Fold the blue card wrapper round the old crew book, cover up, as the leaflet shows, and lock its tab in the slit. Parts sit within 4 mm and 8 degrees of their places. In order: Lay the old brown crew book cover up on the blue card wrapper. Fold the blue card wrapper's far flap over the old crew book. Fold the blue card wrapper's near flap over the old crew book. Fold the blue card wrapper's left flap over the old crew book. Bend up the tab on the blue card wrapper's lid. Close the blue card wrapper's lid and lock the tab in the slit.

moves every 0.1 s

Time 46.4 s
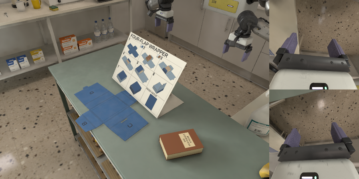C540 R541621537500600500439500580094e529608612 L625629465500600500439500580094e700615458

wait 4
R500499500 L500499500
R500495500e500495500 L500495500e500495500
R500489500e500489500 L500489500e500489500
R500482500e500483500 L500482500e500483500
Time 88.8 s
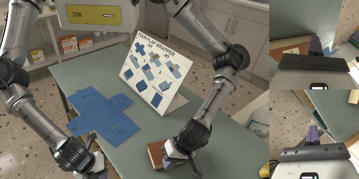C540 R474668325542590508589457518000e397594369 L527668336459591492411458482000e589598404

hold
hold
R510499506500499500500 L510499507
R520498513 L520498515500499500500
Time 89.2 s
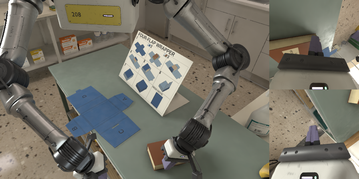C540 R475668325542591508589458518000e397594369 L528668337459591492411458482000e590597405

R532497521500499500500 L531497523500498500500
R537497524500499500500 L536497527500498500500
R539497524500498500500 L537497528
R538498524500498500500 L537498528500499500500
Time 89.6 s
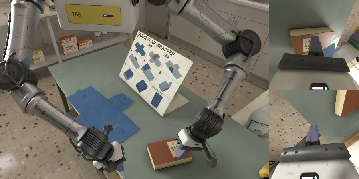C540 R490667335542591509588458520000e405595369 L543666348459591491412458480000e600586413

R538499525 L538499528500498500500
R537500524500499500500e527501503 L537501528
R530503519500498500500e525501504 L529503522500499500500
R520505513e518503505 L520505514500499500500
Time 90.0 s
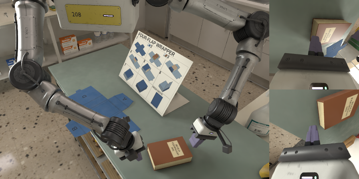C540 R505667345541590510588457522000e416596371 L558667359459591490412458478000e607573419

R509504507500499500500e509502503 L509504507
hold
L500500500
hold
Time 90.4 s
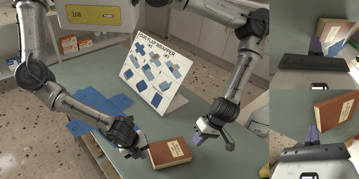C540 R508668347541590510587457523000e418596372 L560668361459591489412458477000e608571419

hold
hold
R501513500 L497513500
R504525502 L495524500
R508527505 L490527500
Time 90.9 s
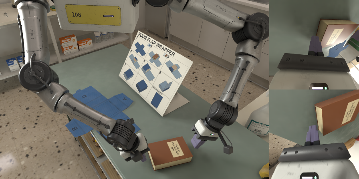C540 R508673347541591510587457523000e421599374 L559673361459591490412458477000e606577420

R511520505 L488521498
R513511503 L488512496500499500500
R512504503 L488504496
R512501502 L489500497
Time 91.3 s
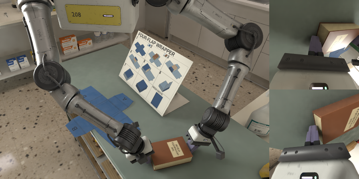C540 R513679349541591511588458523000e429601379 L554679360460591490412458476000e602584420

R511500503 L488500497
R512500503 L488499497
R511499504
R510496504 L490496497
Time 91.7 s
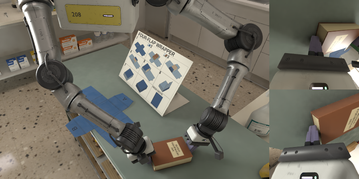C540 R513679348540591510588459523000e431600379 L554679359462592490411460476000e602585419

R510493505 L490493497
R511489505 L490490497
R512487504 L491489498
R512488505 L491490498
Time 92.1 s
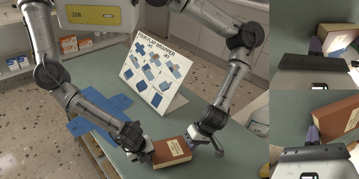C540 R513676348539592510589460523000e429600377 L554676359462592490411460476000e604582419

R511491505 L490493498
L490496498
R512495505
hold
hold
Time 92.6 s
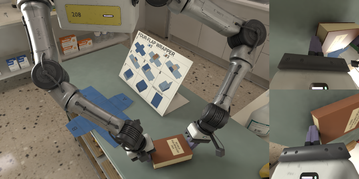C540 R513675348539592510589460523000e428599377 L553674359462592490411460476000e604581419

hold
B499501499
B499501498
B498502497
B497502495
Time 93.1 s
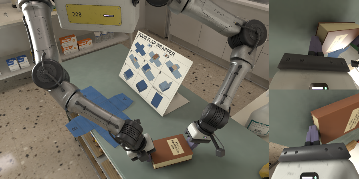C540 R513675348539592509589460522000e429599377 L553674359462592490411460477000e604581419

B497503494
B497504493
B496505491
B495505490
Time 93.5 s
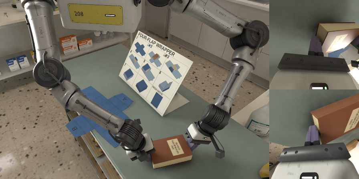C540 R513675348539592508589460520000e429599379 L553674358461592491411460479000e606581417

B494505489
B494506489
B493507488
B493506487
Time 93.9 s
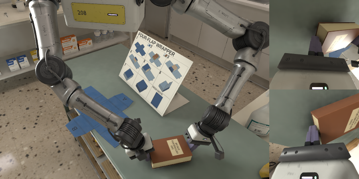C540 R512675349539592507590460517000e429599383 L553674358461592493410460482000e607581414

B493506487
B492507486
B492507486
B492507486
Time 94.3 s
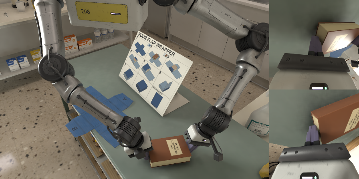C540 R511675350540592505591460513000e430599387 L553674357461592494409460486000e609581411

B492507486
B492507486
B492506486
B492506487
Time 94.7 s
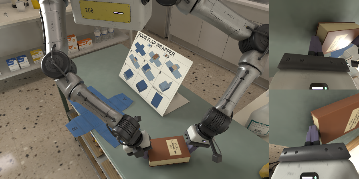C540 R510675351540592504591460509000e431599392 L552674357461592496409460490000e611581408

B493506488
B493505489
B493504489
B494504490
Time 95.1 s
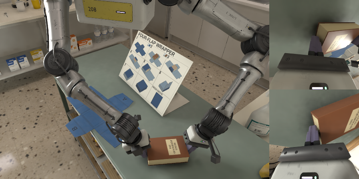C540 R509675353540592502591460506000e431599396 L551674357460592497408460493000e612581406

R512496503 B495504491
B496504492
B496503494
B496502495
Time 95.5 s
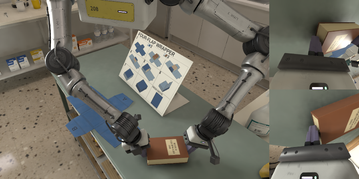C540 R509675353540592501592460504000e432599398 L551674356460592498408460495000e613581404

B498502496
hold
L491498498
B499500499
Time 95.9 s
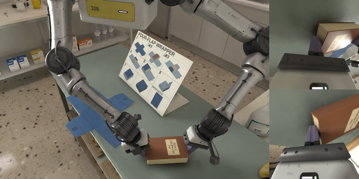C540 R509675353540592501592460504000e432599399 L551674356460592498408460495000e613581404

B498501497
B497502496
B496502495
B496503493
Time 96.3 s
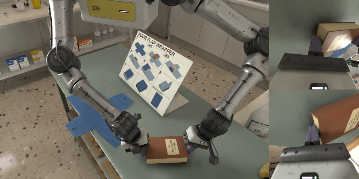C540 R509675354540592501592460503000e432599401 L551674356460592499408460496000e613581403

B495504492
B494504490
B493504489
B492504488
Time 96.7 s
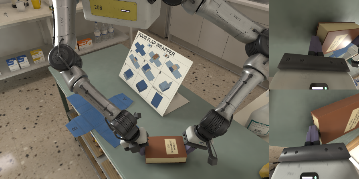C540 R508675355540592499592460500000e433599404 L550674356460592500408460499000e614581401

B492505488
B492506487
B491505486
B491505486
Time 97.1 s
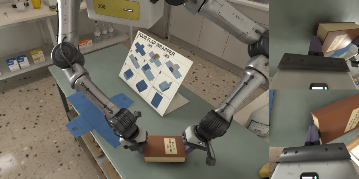C540 R507675357540592498592460496000e434599408 L549674356460592502408460503000e615581399

B491505486
B490505486
B491505487
B491505487
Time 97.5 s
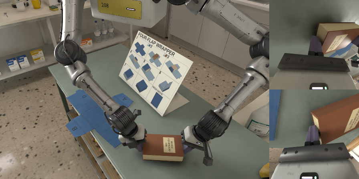C540 R506675359540592496591460492000e435599413 L548674356461592503408460507000e615581396

B492504488
B492504488
B493504489
B493503490
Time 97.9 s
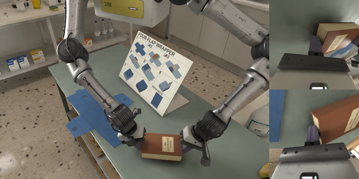C540 R505675361540592495591460489000e437599418 L547674357461592505409460510000e616581394

B494502492
B496502494
B497502495
B497501496
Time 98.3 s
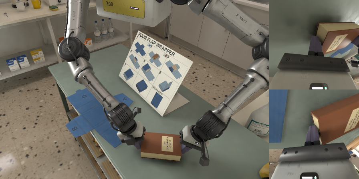C540 R505675362540592494591460488000e437599420 L546674357461592505409460512000e616581393

hold
hold
B499501498
B498501496
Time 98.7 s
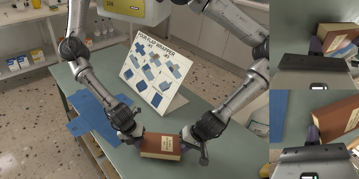C540 R505675362539592494591460487000e437599421 L546674357461592506409460512000e616581393

B496502494
B495502493
B493502491
B493503490
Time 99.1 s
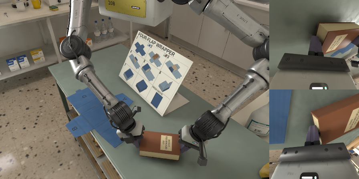C540 R504675364539592493590460485000e438599424 L545674358461592507409460514000e616581392

B492504488
B491504488
B491504487
B491503486
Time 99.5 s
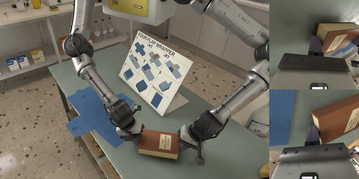C540 R503675366539592491590460481000e440599428 L544674358461592508410460518000e616581389

B490503486
B490503487
B491503488
B492503488
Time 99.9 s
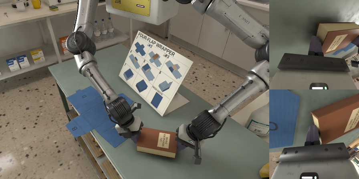C540 R502675369539592490589460478000e441599434 L543674359462592510411460521000e616581388

B493503489
B493502490
B494501492
B496501494
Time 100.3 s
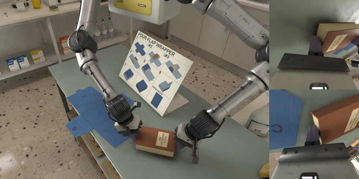C540 R501675371538592489588460475000e442599437 L542674360462592511411460524000e615581386

B497501496
hold
hold
hold
